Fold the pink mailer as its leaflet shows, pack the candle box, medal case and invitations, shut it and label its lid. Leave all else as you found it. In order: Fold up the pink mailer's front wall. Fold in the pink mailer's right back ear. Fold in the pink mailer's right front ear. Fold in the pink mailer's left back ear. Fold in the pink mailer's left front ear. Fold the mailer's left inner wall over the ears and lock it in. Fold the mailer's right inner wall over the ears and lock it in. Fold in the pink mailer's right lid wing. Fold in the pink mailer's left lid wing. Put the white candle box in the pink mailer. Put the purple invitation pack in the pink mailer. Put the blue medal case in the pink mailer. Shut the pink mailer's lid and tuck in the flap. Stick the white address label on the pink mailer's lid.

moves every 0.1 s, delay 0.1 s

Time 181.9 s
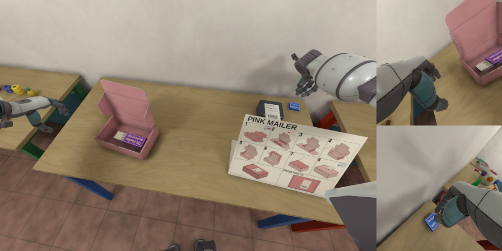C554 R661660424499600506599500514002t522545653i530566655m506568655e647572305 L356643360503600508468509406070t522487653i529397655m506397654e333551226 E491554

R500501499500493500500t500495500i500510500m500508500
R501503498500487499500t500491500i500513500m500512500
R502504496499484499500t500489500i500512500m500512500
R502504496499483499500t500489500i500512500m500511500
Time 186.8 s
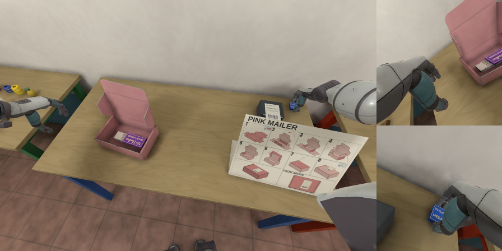C554 R663683420500600501530499595050t521520653i530590654m506591654e654573294 L357643359503600508468509406070t522487653i529397655m506397654e333551226 E491554

R500485500
R499476498
R498470495
R498467494
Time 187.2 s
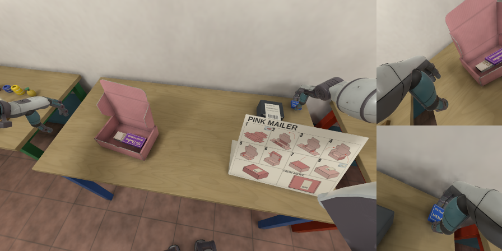C554 R663678420500600501531499595049t521521653i530590655m506591654e656570292 L357643359503600508468509406070t522487653i529397655m506397654e333551225 E491554

R498470495
R499483497
hold
hold
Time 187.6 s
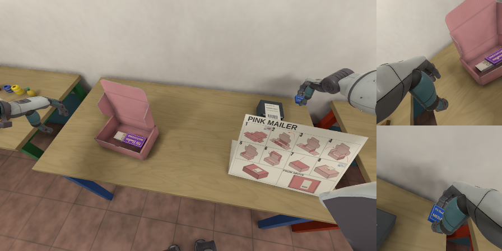C554 R662666418500600502531498595049t521521653i530590655m506591654e661564288 L357643359503600508468509406070t522487653i529397655m506397654e333551226 E491554

hold
R499483499
R496467497
R483461498
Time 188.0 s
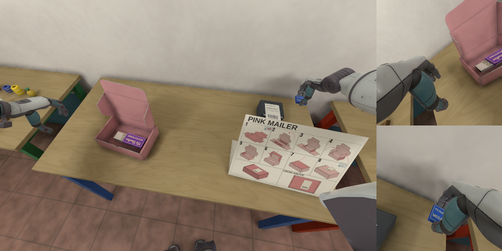C554 R662664417500600501531499595049t521520653i530590655m506591654e661563286 L357643359503600508468508406070t522487653i529397655m506397654e333551225 E491554

R468469500
R454476504499499500500e500492503
R448481505
R445484505499498501500
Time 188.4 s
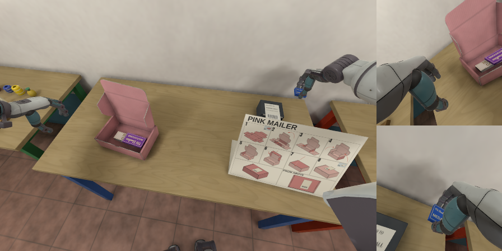C554 R651650418501600502530498595049t521520653i530590655m506591654e663558285 L357643359503600508468509406070t522487653i529397655m506397654e333551226 E491554

R445484504
R445484503499498501500
R445484501499498500500
R445486496499498500500t500513498e493501512
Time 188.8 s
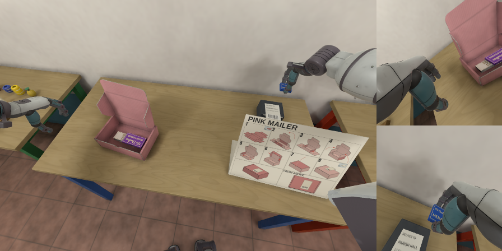C554 R627643419500600501528499596049t521521653i530590655m506591654e661559288 L357643359503600508468509406070t522487653i529397655m506397654e333551226 E491554

R444488492499497500500e493500511
R446489487499496501500e495500508
R447491481499496501500e496502507
R449492477499496500500e497502505
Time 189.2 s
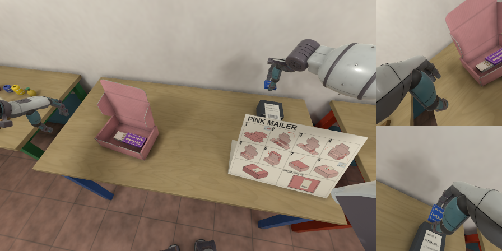C554 R604638416500600500524500597049t521520653i530590655m506591654e658560293 L356643360503600508468509406070t522487653i529397655m506397654e333551226 E491554

R449491476500495500500e497502505
R449491475500495500500e495502507
R449494474499495500500
R448492475499495501500
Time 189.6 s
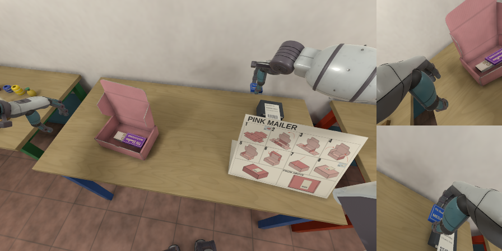C554 R583634406500600500518500598049t521520653i530590655m506591654e657560295 L357644359503600508468508406070t522487653i529397655m506397654e333551226 E491554

R449493475499495501500
R449493475499496500500
R449492475500496500500e486506518
R449492474500495500500e485505519
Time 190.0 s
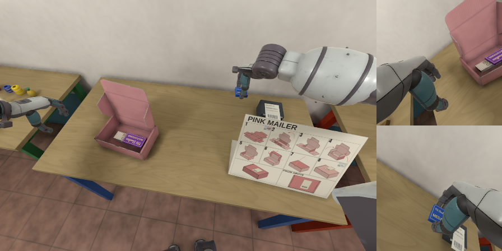C554 R561631395500600500511500599049t521520653i530590655m506591654e653564300 L357643359503600508468508406070t522487653i529397655m506397654e333551226 E491554

R450492474499495500500e483507520
R449494473499495501500e480511521
R450495472499496501500e477512523
R451497470499497500500e475513524
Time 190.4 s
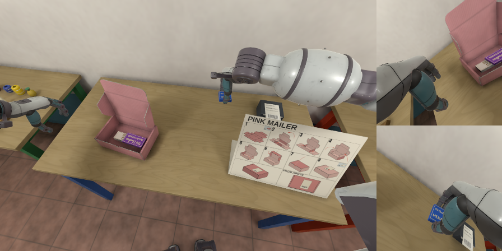C554 R540627384500600500504500600049t521520653i530590655m506591654e646567309 L357643360503600508468509406070t522487653i529397655m506397654e333551226 E491554

R452497469500498500500e472513524
R453499467500498500500e470514523
R454502465e467517523
R455503464e463519523
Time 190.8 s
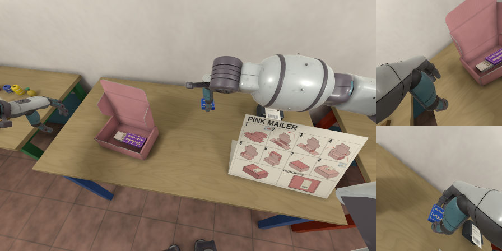C554 R520626370499600500501500600049t521520653i530590655m506591654e634573319 L357643360503600508468509406070t522487653i529397655m506397654e333551226 E491554

R456502464e460519523
R455502464499499500500e457518523
R455503464e453519522
R455502464e449519520
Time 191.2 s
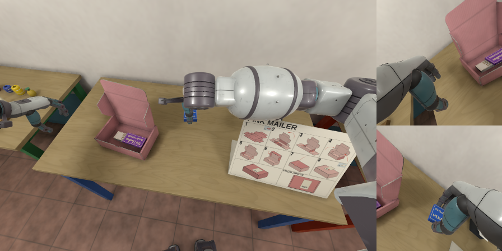C554 R501627355499600500500500600049t521520653i530590655m506591654e618581328 L357644359503600508468508406070t522487653i529397655m506397654e333551226 E491554

R455502464500499500500e446519518
R455503463e444519515
R455504464e441517514
R452504470e438499519
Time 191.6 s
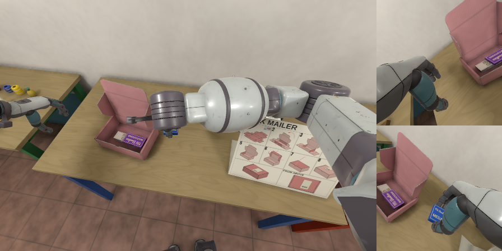C554 R482628339499600500499500600049t521520653i530590655m506591654e595589336 L357644359503600508468508406070t522487653i529397655m506397654e333551226 E491554

R449508478499502499500e435480524
R448512493499504500500e436467525
R447517505499505500500e439463521
R449520513500506500500e442466515
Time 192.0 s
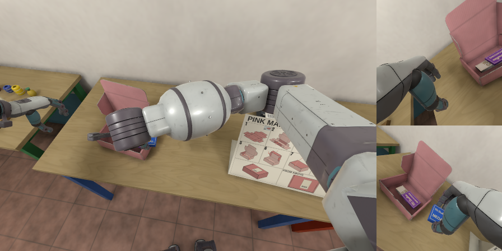C554 R461631330500600500502500600049t521520653i530590655m506591654e568583345 L356643360503600508468509406070t522487653i529397655m506397654e333551226 E491554

R450517518500507501500e446481506
R451518519500507501500e452501497
R451521519500507501500e454512492
R450519520500507501500e453511489
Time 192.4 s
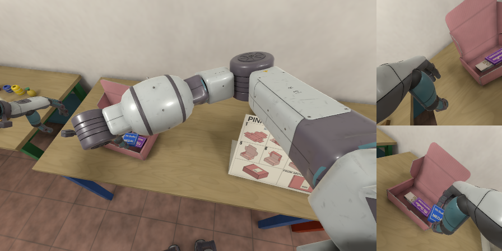C554 R440640336501600499512501599049t521520653i530590655m506591654e545575347 L357644359503600508468508406070t522487653i529397655m506397654e333551226 E491554

R450520520500507501500e454511486
R453521523501507501500e457518483
R459520529501507501500e463517483
R475520537501507501500e477512488
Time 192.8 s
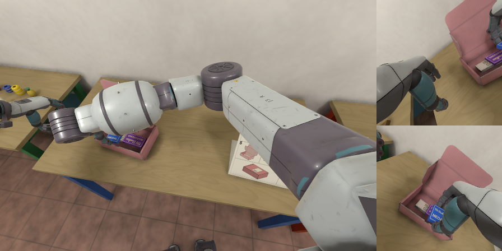C554 R419648345501600499522501597049t521520653i530590655m506591654e525580342 L357643360503600508468509406070t522487653i529397655m506397654e333551226 E491554

R490517545501506501500e489504494
R500524542501505501500e499515492
R503533532501503501500e501527488
R503540517
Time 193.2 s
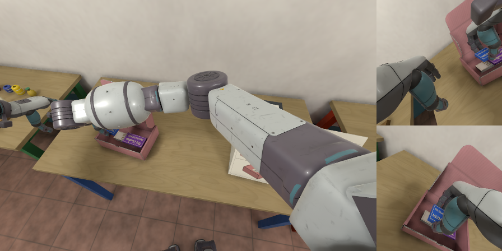C554 R411656361501600499531501595049t521520653i530590655m506591654e517585338 L356643360503600508468509406070t522487653i529397655m506397654e333551226 E491554

R501539507
R501534501501500501500e500524488
R502527500e502525487
R502515500e502517491
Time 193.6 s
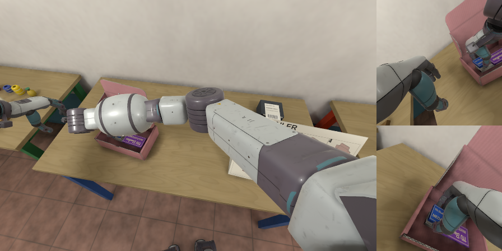C554 R411672365500600499533500595049t521520653i530590655m506591654e516595332 L357643360503600508468509406070t522487653i529397655m506397654e333551226 E491554

hold
R501501499
hold
R500501500t500510499i500494499m501496499
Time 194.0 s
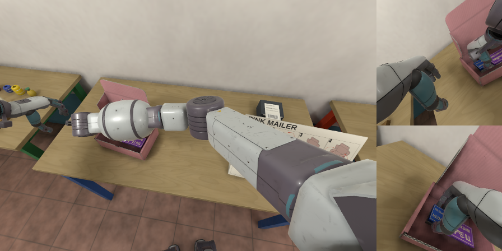C554 R411675365500600500533500595049t521520653i530590655m506591654e516599330 L356643360503600508468509406070t522487653i529397655m506397654e333551226 E491554

R500503500t500503500i500498500m500499500
R501507499t500499500i500501500m500501500
hold
R501504499i500501500m500501500
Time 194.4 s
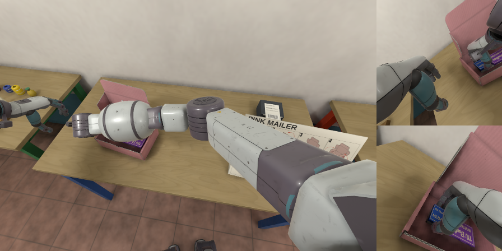C554 R412677365500600500533500595052t521519653i530591655m506591654e517600330 L356643360503600508468509406070t522487653i529397655m506397654e333551226 E491554

Rt500499500i500501500m500501500
Rt500497500i500503500m500503500
Rt500494500i500509500m500508500
Rt501494500i500509500m500509500
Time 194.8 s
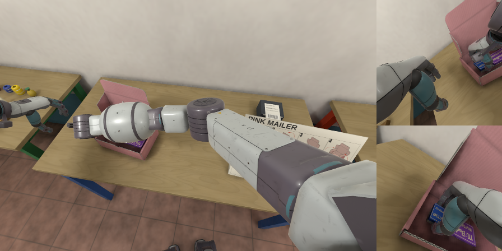C554 R412678365500600500533500595057t521517653i530594655m506594654e517600329 L357643359503600508468509406070t522487653i529397655m506397654e333551226 E491554

Rt501497500m500506500
Rt501500500i500502500 Lt500499500m500501500
R500495500 Lt500496500i500504500m500504500
R500487499t500501500 Lt500492500i500508500m500508500
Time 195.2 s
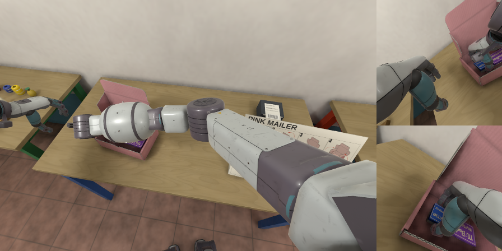C554 R412677365500600500533500595068t521513653i530602655m506602655e517600329 L357643359503600508468509406070t522487653i529397655m506397655e333551226 E491554

R500473498 Lt500490500i500510500m500510500
R501459496e504484511 Lt500489500i500511500m500511500
R500454485500499499500e505482512 Lt500490500i500511500m500511500
R500458472499497499500e504487509 Lt499491500i500511500m500510500
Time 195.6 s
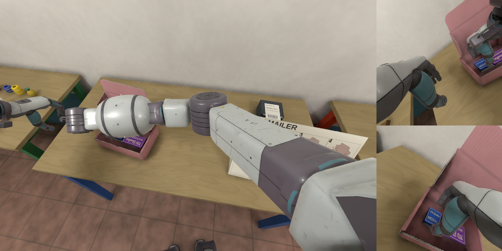C554 R412664363499600501532500595068t522514653i530602655m506602654e519597332 L357643360503600508468509406046t522475653i529409655m506410655e333551226 E491554

R504467458499496500500e508495506 Lt499492500i500505500m500505500
R510472452500494500500e512499505 Lt500497500i500504500m500503500
R525477455500493500500e525501507 L509494497t500501500i500501500
R541480465499493501500e541501511 L523489492501500500500t501497499i500505499m500503499
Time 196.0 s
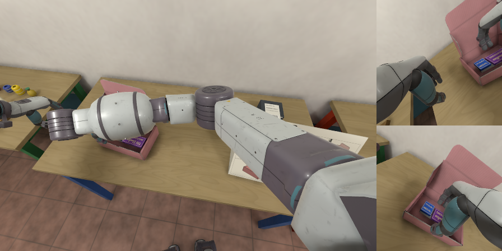C554 R415650346499600501525499597068t522514653i530602655m506602654e523593335 L357643359503600508468509406030t521468653i529417655m506417655e333551226 E491554

R553479473499494502500e553499512 L532483490502500499500t500498500i500501500m500501500
R557480476499493503500e556498511 L535483489502500499500t500496500i500502500m500501500
R557481476499493502500e557497508 L533484489502500499500t500500501i501498500m500499500
R556482477499493502500e555483512 L532486489502500499500
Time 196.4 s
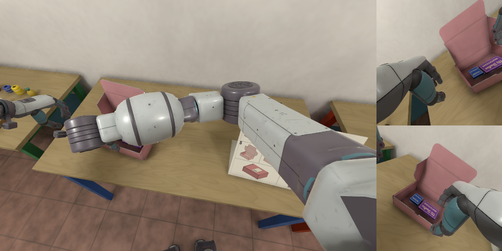C554 R436641335494600501516500599068t522514653i530602655m506602654e542593340 L369637355504599511468511406026t521465653i529420655m506419654e332549221 E491554

R557484483500494503500e560473512 L531484489502500499500t500501500i500499500
R560489492499494504500e572482502 L532485489
R560496505499495506500e584496490 L533484490502500499500
R558503518499495508500e589496482 L532485490
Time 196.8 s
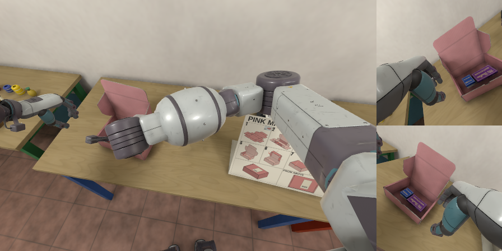C554 R461635330488599501506500600068t522514653i530602655m506602654e569586344 L383630351504599513468514406028t521466653i530418654m506418654e333547218 E491554

R556507526499496509500e591490476 L531485490502500499500
R554507528500496510500e591485468 L530485491
R553507529500497510500e588482461 L530485490501501499500
R554508529500497510500e582480455 L530485489502501499500
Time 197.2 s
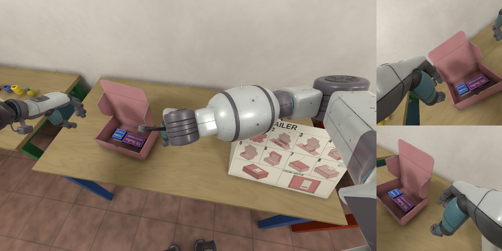C554 R483638340475597500500501600068t522514653i530602655m506602654e607582334 L396624347505599516468517407028t521466653i530418654m506418654e332546215 E491554

R555508530500496511500e577477450 L531485489502500499500
R557509530500496511500e570476447 L532486489502500499500
R549508526500497510500e554479454 L528487492
R528504515 L515492496
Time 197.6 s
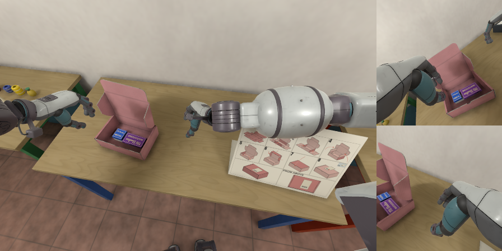C554 R505641353461592498495501600068t521514653i530602655m506602654e638573314 L409617342506598519468520407028t521466653i530418654m506418654e332546216 E491554

hold
hold
hold
hold
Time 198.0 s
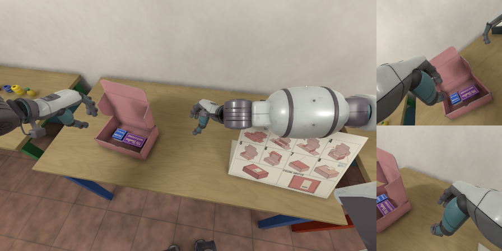C554 R509642355458591497494500600068t521514653i530602655m506602654e646570307 L412616342507598519468520407028t521466653i530418654m506418654e332546216 E491554

hold
R502501499 L502499499
L502499500
hold
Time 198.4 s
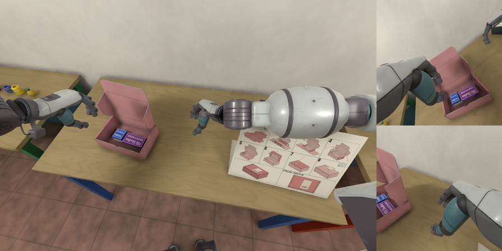C554 R509642355458591497494500600068t521514653i530602655m506602654e645570307 L412616342507598519468520407028t521466653i530418654m506418654e332546216 E491554

hold
hold
hold
B500502499
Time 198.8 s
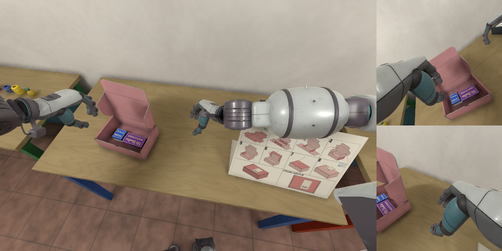C554 R509642354458591497494500600068t521514653i530602655m506602654e646570307 L412616342507598519468520407028t521466653i530418654m506418654e332546216 E491554

B499506497
B498511495
B498516493
B498521490
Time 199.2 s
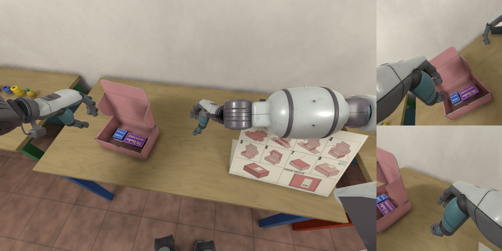C554 R509642354458591497494500600068t521514653i530602655m506602654e646570308 L412616342506598519468520407028t521466653i530418654m506418654e332546216 E491554

B497525488
B496528486
B496531485
B496534483
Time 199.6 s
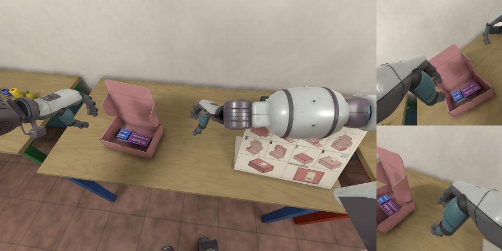C554 R509642354458591497494500600068t521514653i530602655m506602654e647570308 L412616342507598519468520407028t521466653i530418654m506418654e334546216 E491554

B496536482
B495538482
B495539482
B495538482
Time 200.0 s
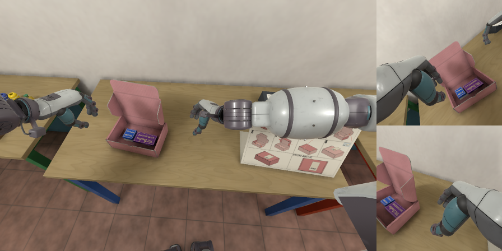C554 R509642354458591497494500600068t521514653i530602655m506602654e647570309 L412616342507598519468520407028t521466653i530418654m506418654e334546216 E491554

B496537481
B496536482
B496535483
B496532485
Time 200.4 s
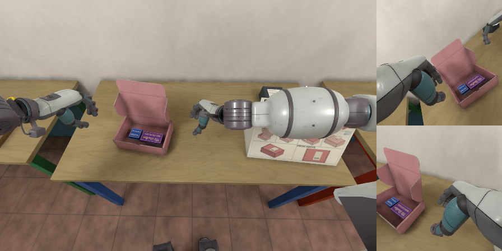C554 R509642355458591497494500600068t521514653i530602655m506602654e647570309 L412616342507598519468520407028t521466653i530418654m506418654e334546216 E491554

B496529486
B497525488
B497521490
B498516492
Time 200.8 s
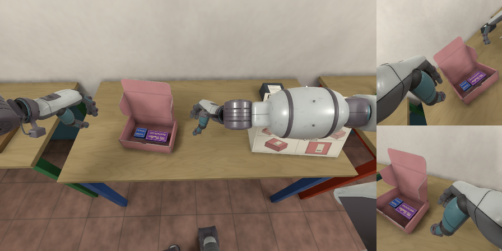C554 R509642355458591497494500600068t521514653i530602655m506602654e647570308 L412616342507598519468520407028t521466653i530418654m506418654e334546216 E491554

B498511494
B499507497
L501500500
hold
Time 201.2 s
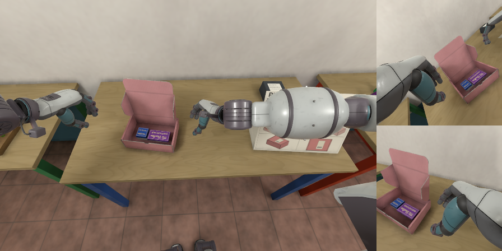C554 R509642355458591497494500600068t521514653i530602655m506602654e646570307 L412616342507598519468520407028t521466653i530418654m506418654e333546217 E491554

hold
hold
hold
hold
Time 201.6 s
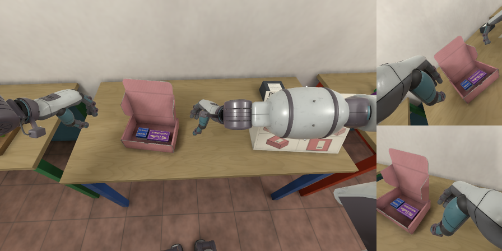C554 R509642354458591497494500600068t521514653i530602655m506602654e646570307 L412616342507598519468520407028t521466653i530418654m506418654e332546216 E491554

R498499512492504503500t500497500i500503500m500503500 L515495507501497500500
R497499524483507507500t500494500i500506500m500507500 L531490514502494500500
R497498532479509509500t500491500i500509500m500509500 L539487519502493500500
R497499533479509509500t500489500i500511500m500510500 L539488520502493500500
